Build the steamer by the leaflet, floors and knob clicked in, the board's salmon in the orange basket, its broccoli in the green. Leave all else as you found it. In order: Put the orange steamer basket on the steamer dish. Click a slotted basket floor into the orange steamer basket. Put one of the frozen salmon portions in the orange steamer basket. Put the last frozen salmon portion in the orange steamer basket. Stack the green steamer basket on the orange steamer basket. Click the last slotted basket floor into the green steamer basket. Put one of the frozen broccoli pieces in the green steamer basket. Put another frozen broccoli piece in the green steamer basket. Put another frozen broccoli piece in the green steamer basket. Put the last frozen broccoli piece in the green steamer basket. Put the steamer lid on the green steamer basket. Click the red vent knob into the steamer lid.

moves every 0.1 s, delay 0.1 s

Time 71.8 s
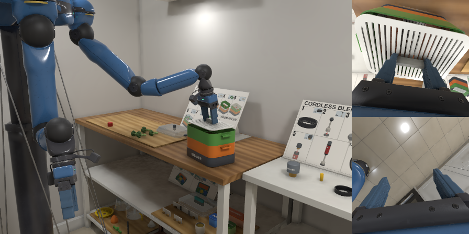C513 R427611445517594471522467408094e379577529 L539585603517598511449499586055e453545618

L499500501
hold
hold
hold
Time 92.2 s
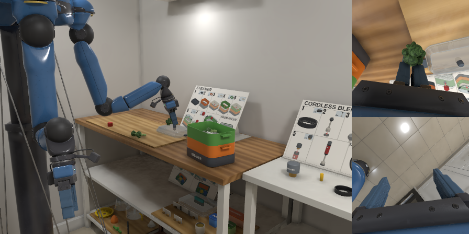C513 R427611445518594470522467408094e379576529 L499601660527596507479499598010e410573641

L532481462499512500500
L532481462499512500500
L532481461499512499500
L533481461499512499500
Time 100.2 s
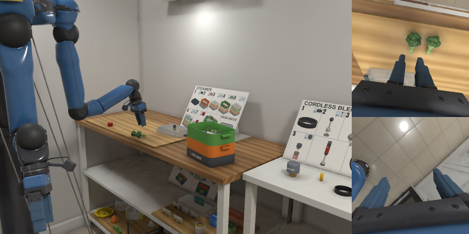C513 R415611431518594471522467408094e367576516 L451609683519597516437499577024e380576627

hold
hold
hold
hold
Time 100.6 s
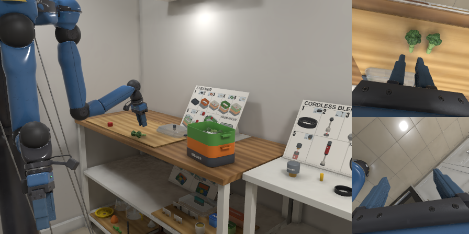C513 R415611431518594471522467408094e367576516 L452609684519597516437500577024e381576628

hold
hold
L501503502500500500505
L501516502500499500500
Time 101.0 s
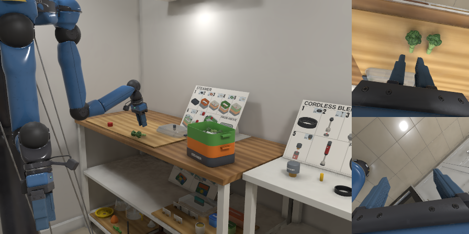C513 R415611432518594470522467408094e367576516 L452610684518597516437500577024e381576627

L501530503499498500500
L501534502
L501530501
L500518501
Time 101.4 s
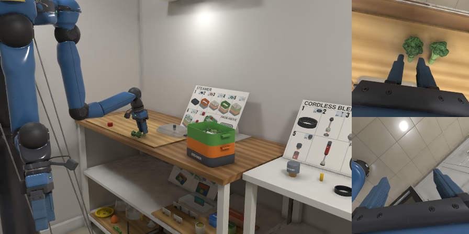C513 R415611431518594471522467408094e367576516 L452622685518597515435500576029e380576627

hold
hold
L499499499
hold
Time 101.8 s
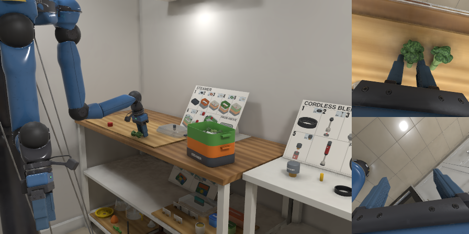C513 R415611431518594470522467408094e367576516 L452625685518597515435500576029e380576627

hold
hold
L500500500500500500471
L500500500
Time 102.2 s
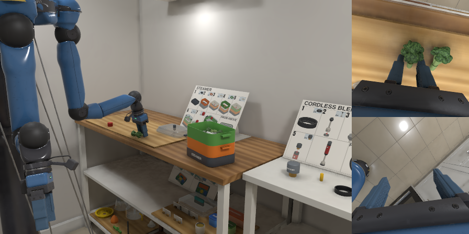C513 R415611431518594471522467408094e367576516 L452625685518597515435500576029e379576627

hold
hold
hold
hold
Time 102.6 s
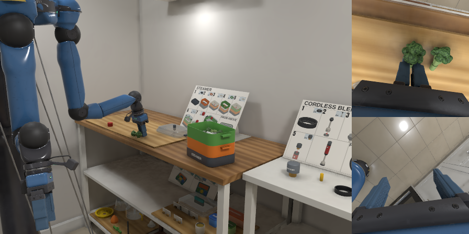C513 R415611431518594471522467408094e367576516 L452625685518597515435500576010e379576627

L502499499
L511493491
L520486481500501500500
L527481474500502500500
L532479470500502500500
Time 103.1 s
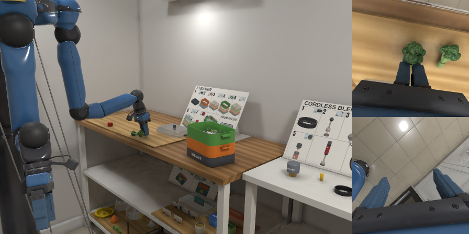C513 R415611431518594470522467408094e367576516 L457622681518597515436500577010e381576627

L534478468500502500500
L534478468500503499500
L533478469499503499500
L533478469499502500500
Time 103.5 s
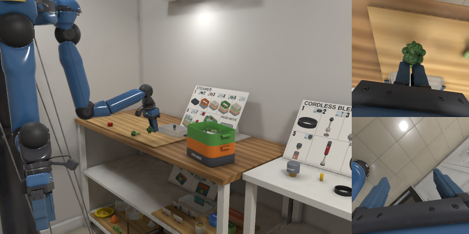C513 R415611431518594470522467408094e367576516 L472613667519597515439499579010e389575629

L533477469499502500500
L533478469500503500500
L533478468500503500500
L533478468499502500500
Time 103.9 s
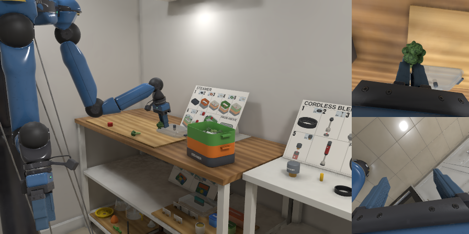C513 R415611431518594470522467408094e367576516 L486603654519597514441500581010e401572629

L533478469499502500500
L533477469500503500500
L533477469
L533478469500502499500
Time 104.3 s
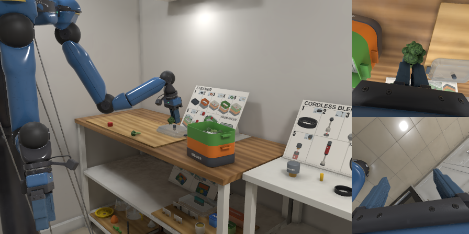C513 R415611431518594470522467408094e367576516 L501593639520597514444500583010e416566626

L533478469500503499500
L533479468
L534483467499502500500
L533489469499503500500
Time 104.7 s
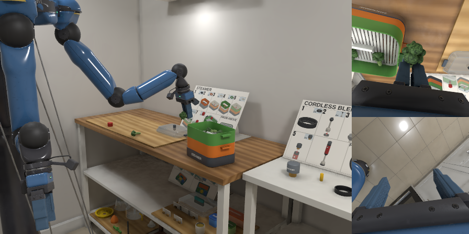C513 R415611431518594470522467408094e367576516 L516584625520597513447500585010e430557621

L524503478
L513516488500501499500
L505514495
hold
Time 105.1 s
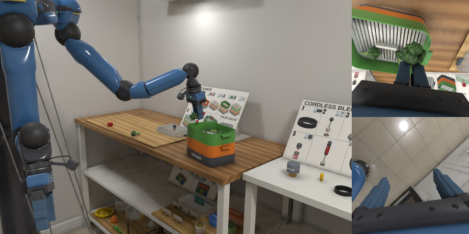C513 R415611431518594471522467408094e367577516 L527585615520597512449500586010e439550616

hold
hold
hold
hold
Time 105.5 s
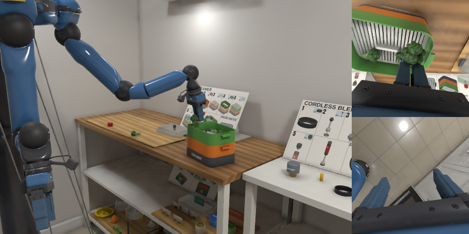C513 R415611431518594470522467408094e367576516 L527586615521597512449500586010e438550616

L500516500
L500532500
L499535499
L499529499500501500500
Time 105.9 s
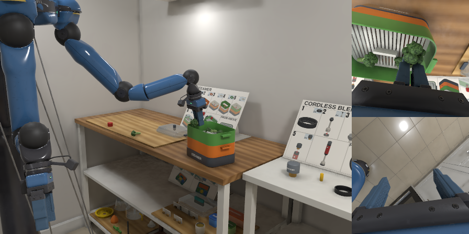C513 R415611431518594471522467408094e367577516 L527593615521597512449500586010e437551616

L499516500
L500504500
hold
hold
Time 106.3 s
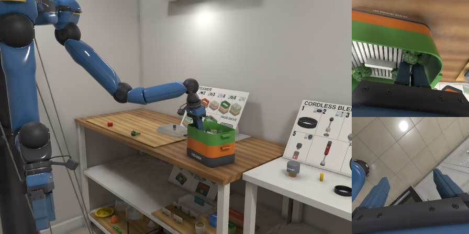C513 R415611431518594470522467408094e367576516 L527601615521597512450500587010e436552616

hold
hold
hold
L499499500
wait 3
L500500500500500500514
hold
hold
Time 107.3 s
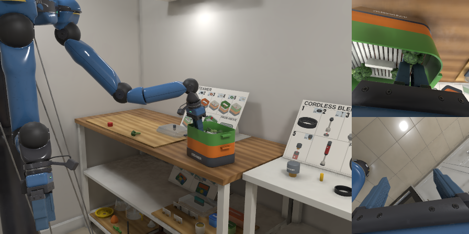C513 R415611431518594471522467408094e367576516 L527601615521597512450500587010e436552616

hold
hold
hold
L500491500
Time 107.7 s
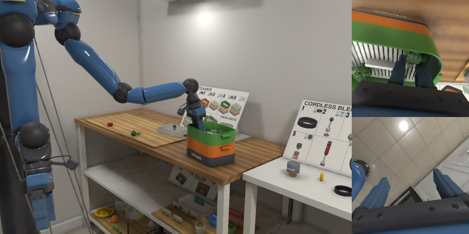C513 R415611431518594471522467408094e367576516 L527601615521597512450500587024e436552616

L500476500
L500461501
L499453501499500499500
L493459507499499497500
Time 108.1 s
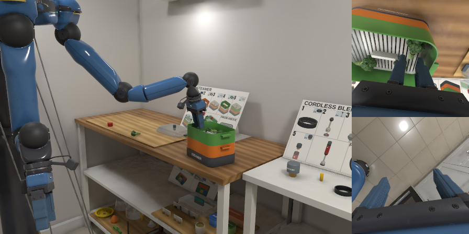C513 R415611431518594470522467408094e367576516 L527591615521597512450500587024e437551616

L481475519500498494500
L471492529501498493500
L466506534501498494500
L464513536501497496500
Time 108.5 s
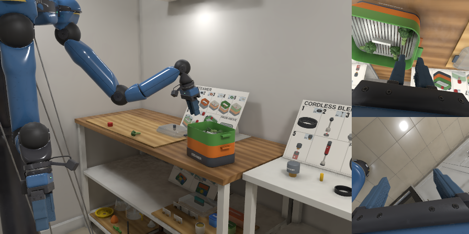C513 R415611431518594471522467408094e367577516 L520579622529595512449505586024e431557619

L464515535501497499500
L464516535502497501500
L464516534502496502500
L463515534501496503500
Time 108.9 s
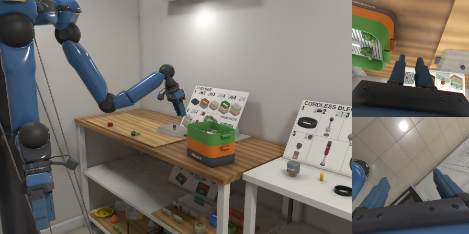C513 R415611431518594471522467408094e367576516 L504585637531594515445505584024e415567625

L463515535501497503500
L463515535501497502500
L463515534501497502500
L463515534501497503500
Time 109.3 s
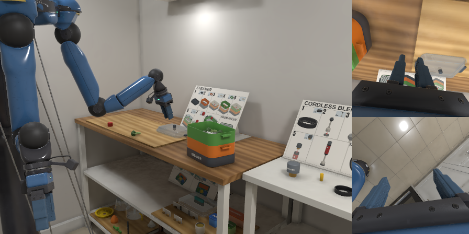C513 R415611431518594471522467408094e367576516 L488592653528595518441502581024e402572628

L464515534501496502500
L464514534501496501500
L464514534501497501500
L464514534501497500500
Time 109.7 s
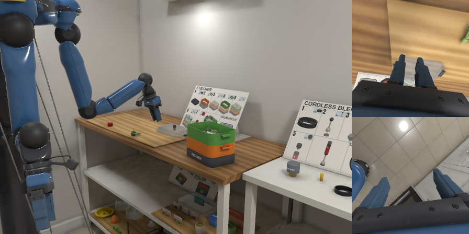C513 R415611431518594471522467408094e367576516 L471598668524595520437500578024e389575629

L464515534501497499500
L464514534501497499500
L465514534501497499500
L468513531501497499500
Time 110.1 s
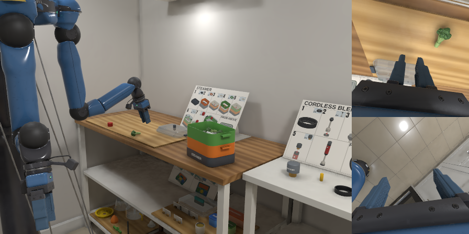C513 R415611431518594471522467408094e367576516 L455605683524595521434500575024e380576627

L472511526
L481508517501498500500
L492503508
hold
